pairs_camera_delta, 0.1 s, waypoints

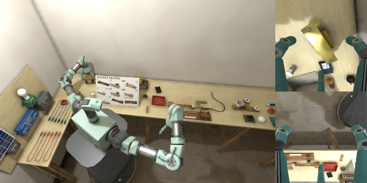R 236 272 1122, 2 64 77, -79 -46 40, 142, tips 0 -82 147, 71 41 147, -71 41 147. L -532 -161 1710, 2 65 76, -3 -76 65, 124, tips 0 70 147, 61 -35 147, -61 -35 147. Base. Camera 1300, -2 -64 -77

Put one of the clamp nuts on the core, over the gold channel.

R: position x=+0 y=+1 z=-1 rotation rx=+0.1 ry=+0.0 rz=+0.0 | L: position x=+0 y=-20 z=-29 grip=-9 thumb thumb_x=+0 thumb_y=-5 thumb_z=+0 index index_x=-6 index_y=+4 index_z=+0 middle middle_x=+6 middle_y=+3 middle_z=+0 | base forward=+0 left=+1 turn_left=+0.0
